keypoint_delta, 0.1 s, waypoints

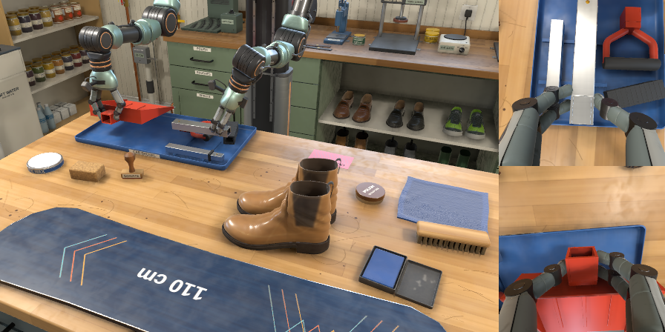R -440 546 1231, 0 100 -1, -93 0 38, 31, tips 0 -24 144, 12 24 146, -12 24 146. L -90 562 1170, -38 91 14, 35 0 94, 23, tips 0 21 144, 12 -19 146, -12 -19 146. Base. Camera 1550, 0 51 86, 100 0 0

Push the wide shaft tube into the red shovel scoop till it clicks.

R500500500487500506514500495t500534483i500472489m500472489 L500500500495500486505500514t500465481i500528487m500528487 B500500500
